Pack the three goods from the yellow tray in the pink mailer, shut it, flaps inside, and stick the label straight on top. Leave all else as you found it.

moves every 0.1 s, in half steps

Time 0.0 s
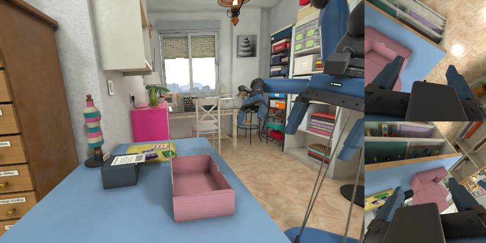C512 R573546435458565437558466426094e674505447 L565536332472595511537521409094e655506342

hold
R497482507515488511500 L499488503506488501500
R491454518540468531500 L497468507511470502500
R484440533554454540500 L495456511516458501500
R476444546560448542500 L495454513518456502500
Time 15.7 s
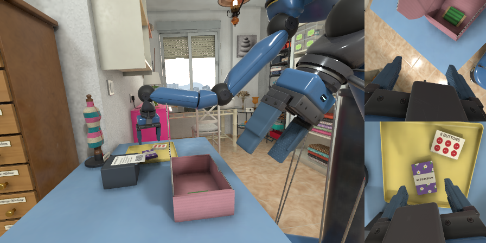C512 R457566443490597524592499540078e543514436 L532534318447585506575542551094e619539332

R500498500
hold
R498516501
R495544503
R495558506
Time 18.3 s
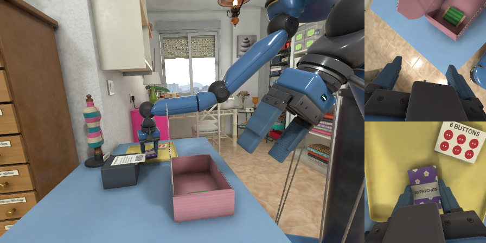C512 R456583445490597524592500540052e540511437 L532534318447585506575543551094e619539332

R502460499
R513444498497490499500
R538446498493476500500
R556454501491466501500
R573462494490460500500
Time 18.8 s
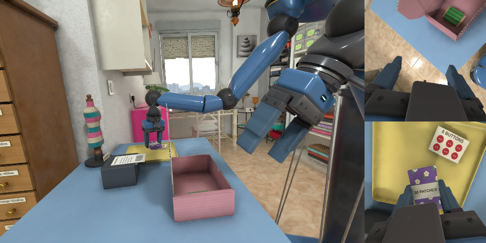C512 R461572445487597519586502551052e551521438 L532534318447585507575542551094e619539332

R596474485490454500500
R609486472492450503500
R611490453495450503500
R606486435497450502500
R593484420498452504500
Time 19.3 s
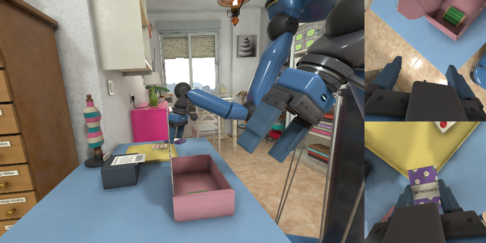C512 R491565435478598503551509586052e578536439 L532534318447585506575542551094e619539332

R577482404499454503500
R559480392502458503500
R542478384502460503500
R529480379504460502500
R515484376507464503500
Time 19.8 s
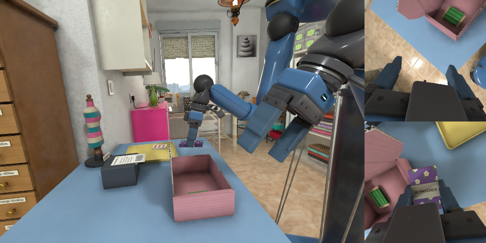C512 R506559405475597496513508599052e587538433 L532534318447585506575543551094e619539332

R504496374509466503500
R494520392508470502500
R489556427507478500500
R488582465504488499500
R489590488
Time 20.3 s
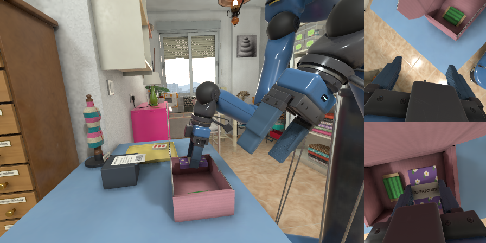C512 R505569381475597498490500600052e583536425 L532534318447585506575542551094e619539332

R493580497498498501500
R496558501
R498534501500500500517
R500514500
hold
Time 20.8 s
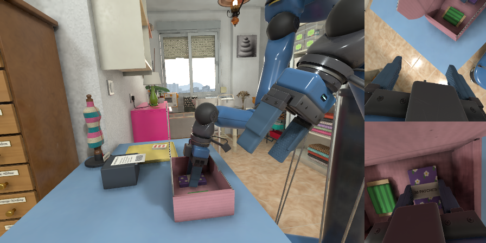C512 R504583381475597497489500599052e585537426 L532534318447585506575543551094e619539332

R500500500
hold
hold
hold
hold
R503472501
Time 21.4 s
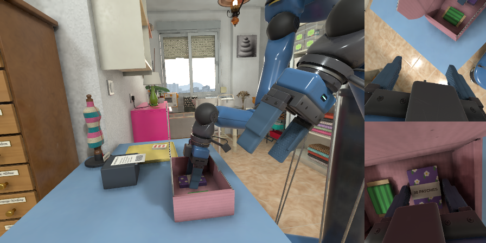C512 R504583381475597497489500599069e585537426 L532534318447585506575542551094e619539332

R506440501
R508416502
R510410508500500500506
R507420539498500501500
R500440575497502502500
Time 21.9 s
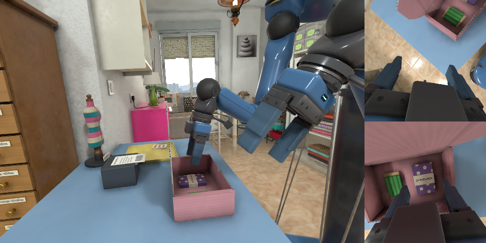C512 R505562385474596496489501599072e583536426 L532534318447585507575542551094e619539332

R491470601
R485494612498502501500
R477508615498504501500
R467512612499504503500
R461514609499504503500
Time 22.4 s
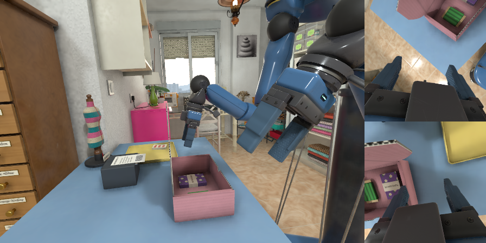C512 R500560414472596495492503600075e586538435 L532534318447585507575543551094e619539332

R454514606501506502500
R446510605502506503500
R440506604502506503500
R436500602502508503500
R434496598502508503500
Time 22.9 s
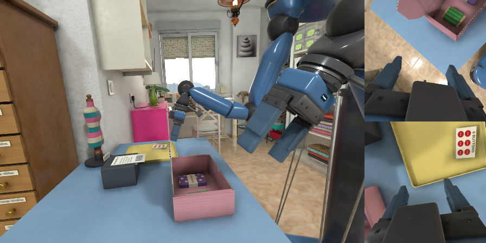C512 R485562443470595496497503600075e577536442 L532534318447585507575543551094e619539332

R433492597503510505500
R434494596503510505500
R441512584503510505500
R451528567503510505500
R473522538
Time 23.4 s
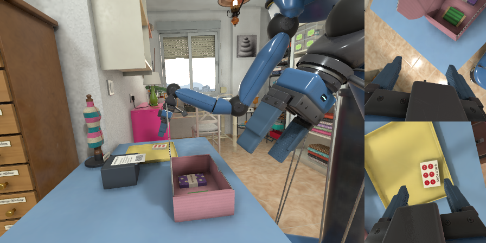C512 R470564465467594501505501600075e564529450 L532534318447585506575543551094e619539332

R491506511
hold
hold
hold
hold
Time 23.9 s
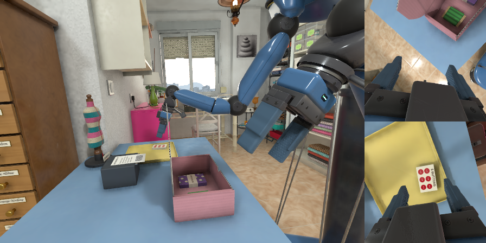C512 R468565468466594502507500600075e564529450 L532534318447585506575543551094e619539332

R494528502500500500489
R488556501
R488560501
R488552501
R491544501
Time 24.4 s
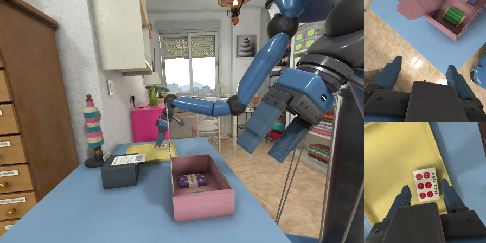C512 R465578469466594502507501600064e563529451 L532534318447585506575542551094e619539332

R496534501
R497518499
hold
R500500500
R500500500500500500468
hold
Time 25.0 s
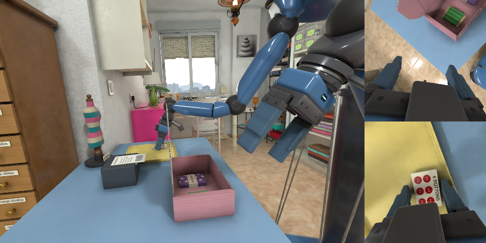C512 R464583469466594502507500600064e562528451 L532534318447585506575543551094e619539332

hold
hold
hold
hold
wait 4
R503474501
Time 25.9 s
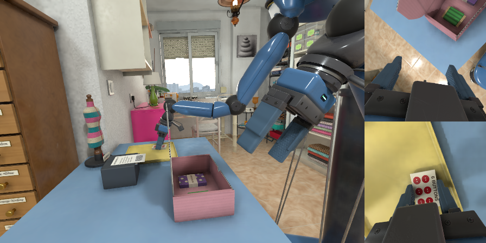C512 R464583469466594502507500600048e562528451 L532534318447585506575543551094e619539332

R507446493
R522434465502498499500
R540438434502496499500
R556456411501496497500
R566476402501494497500
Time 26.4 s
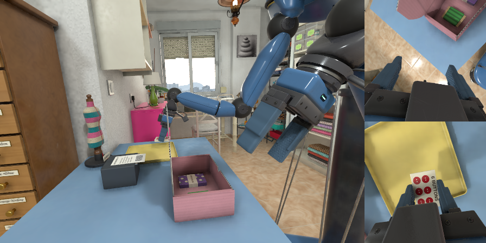C512 R472568456466594502505499600048e569532445 L532534318447585506575542551094e619539332

R575488400499494498500
R579492403499494498500
R579490403499494498500
R577488404499494498500
R572484400499494498500
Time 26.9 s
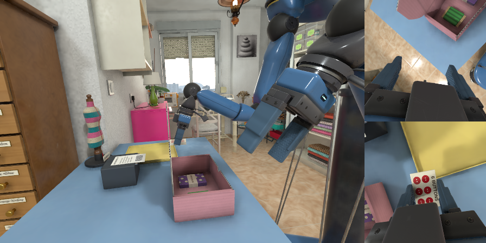C512 R493564429467594500499499600048e586538438 L532534318447585506575542551094e619539332

R564480396499494498500
R553478389499494498500
R539478384500494500500
R523482378498492501500
R510494380497492499500
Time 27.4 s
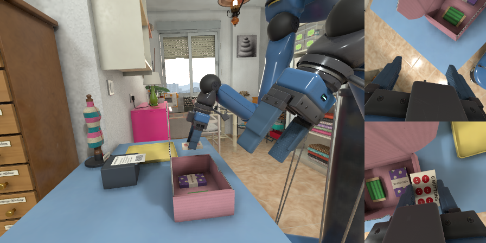C512 R506559399466594499493499600048e589539432 L532534318447585506575543551094e619539332

R498526397498494501500
R489556420498494501500
R488576455
R489580483
R492564498
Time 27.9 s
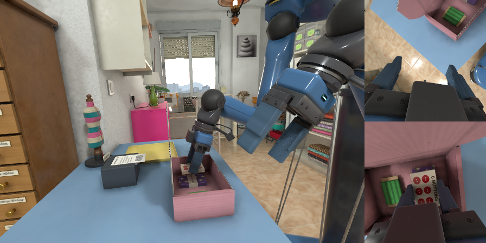C512 R504573381467594497490499599048e587537427 L532534318447585506575542551094e619539332

R496542501498500501513
R500522500
R502508499
hold
hold
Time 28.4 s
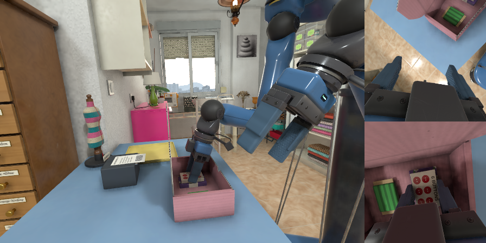C512 R503579381466594496490500599048e588538428 L532534318447585506575543551094e619539332

hold
hold
hold
hold
hold
R503474501 L497498509501494502460
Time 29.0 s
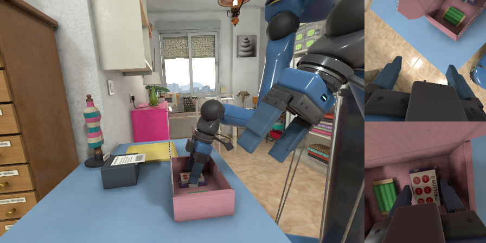C512 R503579381466594496490500599061e588538428 L532534318447585506575542551094e619539332

R504446502500500500475 L492496520502488503460
R508424504501494502500 L492494524503484505460
R511414509502486503500 L492494524503484505500
R510418522505464511500 L492494524503486505460
R506426534510444518500 L494496523505486504463
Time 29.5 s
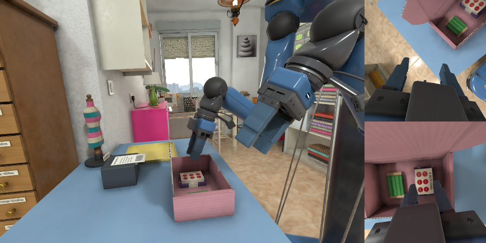C512 R505560383463593493476498597036e588538428 L530532324443582501565544562058e620539334

R507430539515436521500 L492496524505484504500
R505430540517434525500 L491494523503484505500
R505430540518436526500 L491494523503486505500
R504430538519438528500 L491494523503486505500
R504430538520438530500 L491494523503486505500
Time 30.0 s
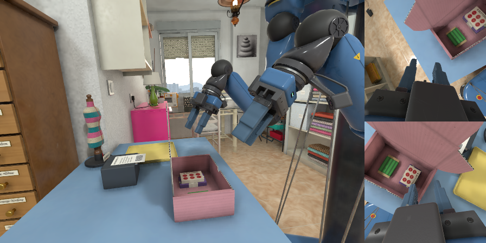C512 R507540394450584479428472563036e593539434 L528531331440580496554544572036e621539336

R505434535520444530500 L493496522503486505500
R503460522512466518500 L495498513502492503500
R500488507505488507500
hold
hold
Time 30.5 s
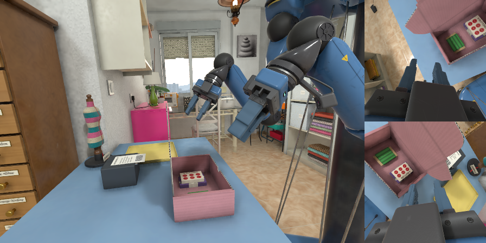C512 R508531399445579472419456538036e594540436 L527531334439579493548544576036e621539337

L502498499
hold
B498502497
B492509489
B485519478
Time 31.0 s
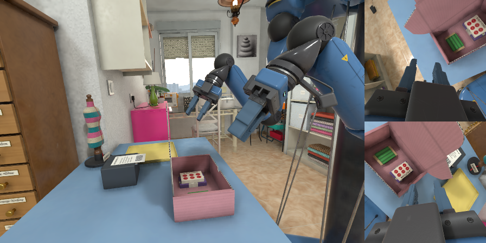C512 R509531401445579473419457540036e597540435 L527531335439579494549544575036e622539336

B479527468
B475531463
B475532462
B477529465
B483522472
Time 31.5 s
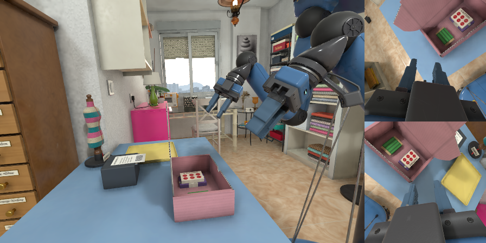C512 R527530404441579481425456549036e619540429 L537530337438578502558544569036e630539327

B490512483
hold
hold
hold
hold
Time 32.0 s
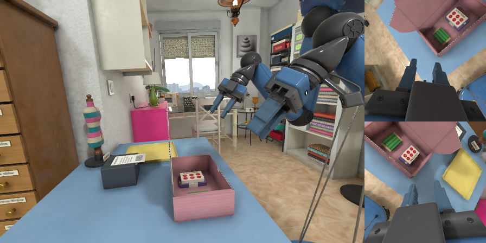C512 R531531407441579483427457553036e623540427 L538531339439579504561544566036e632539325

hold
R462502497508486512500 L463500484492512510500
R418508500516474520500 L419500473485522520500
R401508504517470515500 L403498474481526515500
R401500504518470505500 L403492479481528504500
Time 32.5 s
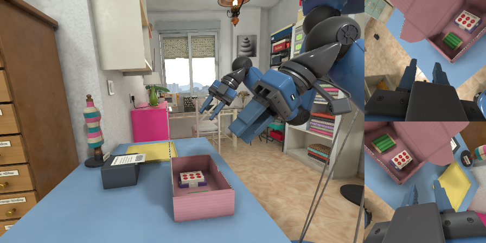C512 R518532406436575480424445536036e616538427 L525530334432573506564555553036e626538324

R407492503518470495500 L408488483484528491500
R412486499518470483500 L412486485486528480500
R417484499515470473500 L415486485490530468500
R421484498513472462500 L422490488495532457500
R440496497510476457500 L441506492498530455500
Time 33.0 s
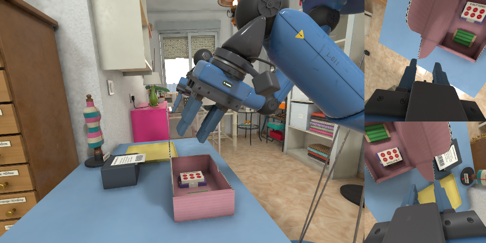C512 R493529406460588476409460505036e582523425 L501528330455588515588541526036e593522322

R458510495507478457500 L459520494501526456500
R469516494505480461500 L471524496502524457500
R483508497503488476500 L486512497502514474500
R497502499502496492500
L503500501500500500500
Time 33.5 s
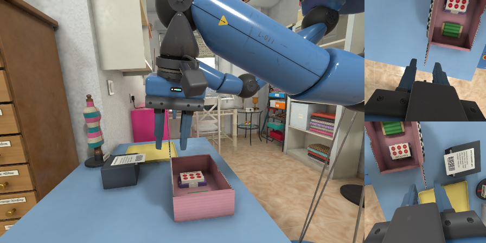C512 R485532405490597476401487490036e565506425 L493532329485597521599513510036e576506319

L503498501
hold
hold
R497500499 L498502501
R498500501 L498500501
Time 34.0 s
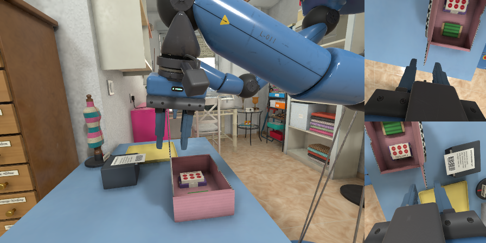C512 R486532405489597476401487490036e565506424 L494532329485596521599513510036e576506320

hold
L500498500
R500498500
hold
R498508494499500496500 L499508506499500496500
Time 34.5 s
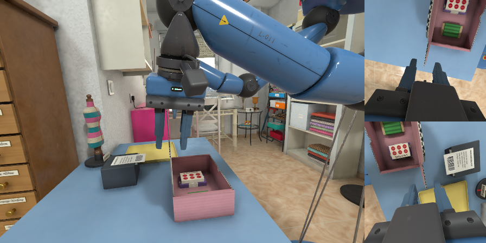C512 R485532406489597476401486490036e565506425 L493532329485597521599513510036e576506320

R499522484502500489500 L497522517500500490500
R499532477501500484500 L494532523501500484500
R500536478501500484500 L495536521503500483500
R500528486501500487500 L497528514501500487500
R501514494 L499514506
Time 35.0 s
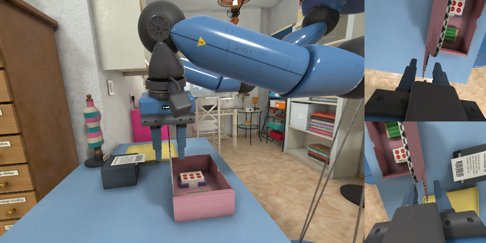C512 R485540401502597478401499490036e562501422 L492540334497597522599501510036e572500322

hold
R503498501 L503496501
R502498499500500500464 L503496501500500500464
hold
hold
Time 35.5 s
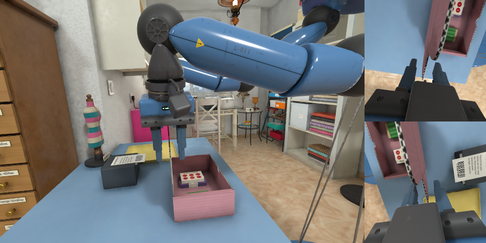C512 R485540401502597477401500490036e561500422 L492540334498597522599500510036e572500322

hold
R501498502
R501498502 L500498500
hold
hold
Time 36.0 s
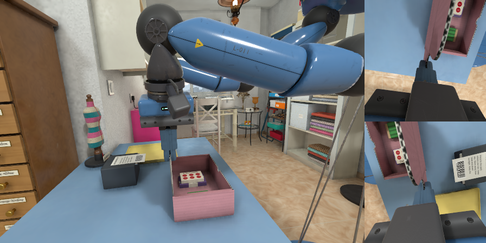C512 R485540401502597477401500490002e561500422 L492540334498597522599500510002e572499322

hold
L500500500
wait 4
R503498501 L502498499
hold
hold
hold
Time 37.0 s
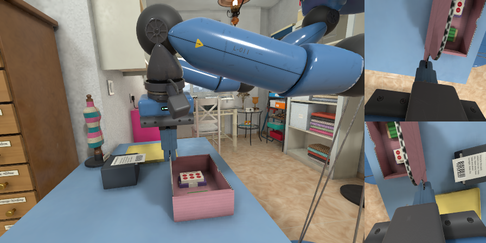C512 R485540401502597477401500490002e562501422 L492540334497597522600500510002e572499322

R507498500500522500500 L508498502500476500500
R512498499500546500500 L514498503500454500500
R516498499500552500500 L515500504501448502500
R518498498500552500500 L516498506501448502500
R517500496499554503500 L514500507501448502500
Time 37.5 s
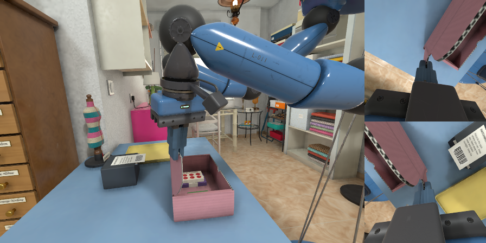C512 R489540400492597478405499531002e567508422 L495540335487597519587501550002e578508323

R515500494498554504500 L514502510501448504500
R517502493496552505500 L517502510502446506500
R519502492497550507500 L517502510503448508500
R520502491496552508500 L518502512503448508500
R520502491494552509500 L518502512504448509500
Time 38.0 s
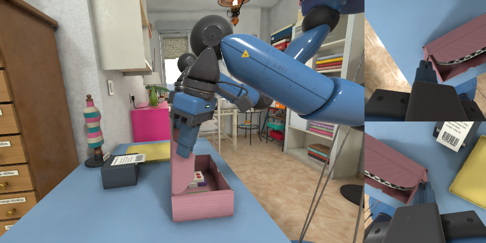C512 R494540399475596484433495574002e578518420 L500540338473596511551505586002e587517326

R520504491493550512500 L519504514505450514500
R520506491490550514500 L519506514506450515500
R522508490490548517500 L519508514508452519500
R523510491489546520500 L519510514507454522500
R526514492486544522500 L523512513508456526500
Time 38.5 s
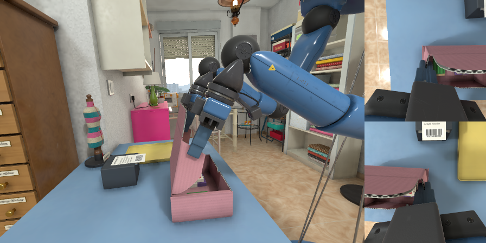C512 R499542396456590491470495595002e592528418 L504542341456590500510505599002e600527330

R529518492483540528500 L526516514509460530500
R533524495483532536500 L530524511509468538500
R533530499485522542500 L533528509506478544500
R534536501489510548500 L533534506501488550500
R532540505492504552500 L531538503497496553500
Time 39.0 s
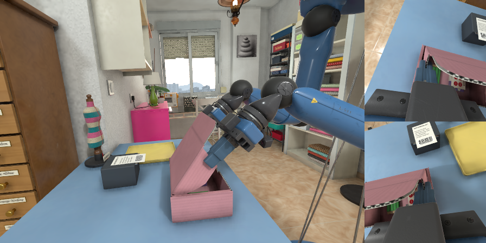C512 R508550395422563494495504600002e621539424 L513551344423563490484496599002e628538328

R528544505494500552500 L527542501494500552500
R523546506498498550500 L523544499491500550500
R518540505500498539500 L516538499491502540500
R511534505501498530500 L508530497493502529500
R506530505501498526500 L505526497495502525500
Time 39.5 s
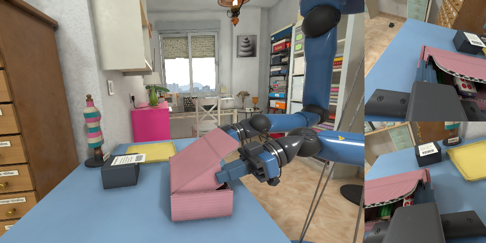C512 R513559396404528491492503600002e642541432 L518560344404528490488497599002e648541322

R505526504500498522516 L506524498495502521516
R504516502501498512500 L504514499496500512500
R503508501501500504500
hold
hold
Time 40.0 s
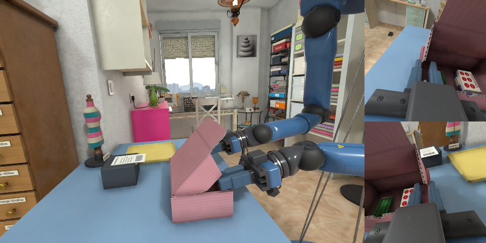C512 R514562396402519490491501600018e644540433 L519562345403520490489498599018e650541321

hold
hold
hold
R534494504 L534494504
R563486508502498499540 L564488502
R554476502508494494540 L555490484501504494500
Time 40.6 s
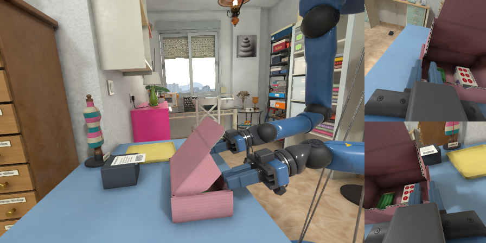C512 R520561397403520490490501599018e650540436 L526561345403520489489498599018e656540319

R530470491518490490540 L530496463504508488500
R514470485523488487540 L514502454504510485500
R510472486523486487540 L510504454504510485482
R511472488523486487540 L498502462504510485500
R514472488521488488534 L489500469505510482500
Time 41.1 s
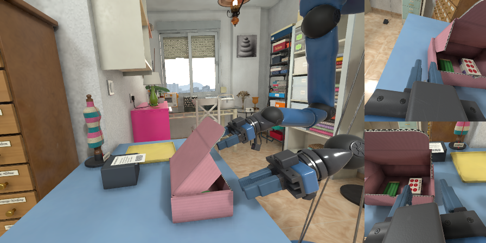C512 R526553394407534484478484596066e653539437 L530561334406533499497495600018e664539319

R515470487521486488500 L484500472506512481500
R515470487523486487500 L479502473505514479500
R514460481531482481500 L452504482506518474500
R514446471540476477500 L421506494509520467500
R506440462542476476500 L405506499511522466500
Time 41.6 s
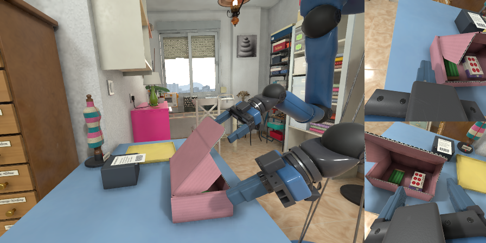C512 R531542389417552481459464583086e646540434 L519562328417553515510488599000e647541322

R496442455541476475500 L403506500510524464500
R485444450536478478500 L406504501510522464500
R475448449531482481500 L408502500510522464500
R472452451526486485500 L416504509509522467500
R473458453523488487500 L427506521509520470500
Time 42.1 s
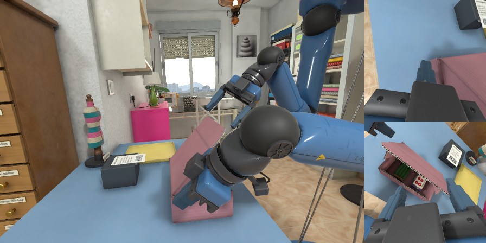C512 R527527375432572487436450559086e617538416 L493564329444574537525472593000e605530317

R473460453521488485500 L441512538507516471500
R469454451523486484500 L461520563506514477500
R475460459521488488500 L476528582504512481500
R489480481 L485532588503510483500
R499494496502498499500 L491524572504508488500
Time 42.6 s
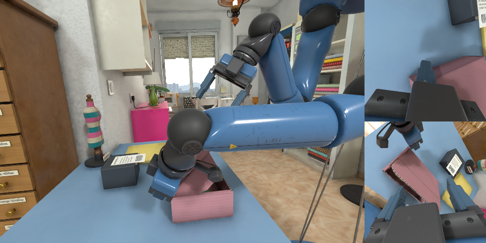C512 R520518364441581494425449543086e599528402 L482570347467581548530461587000e581511321

L499512537
L501502509
hold
L501500497500500500500
R500500500
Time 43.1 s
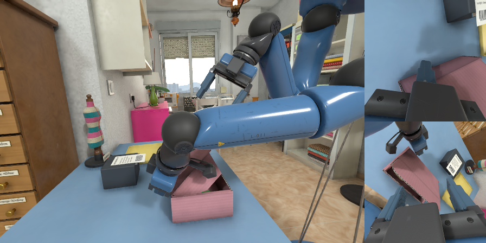C512 R520518365441581494425449542086e599528402 L482572351470582549531460586000e578508323

hold
hold
R489510498501498497500 L508500502500498500500
R477518494501496494500 L517502500
R478520496500498493500 L517504500
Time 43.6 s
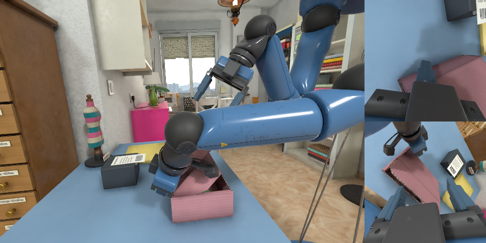C512 R518520364443582493423450541086e598527402 L483572352469582549530460587000e580510323

R486520497 L513502501
R503520501501500504500
R519522504499500513500
R527526504498500518500
R527532504497500521500
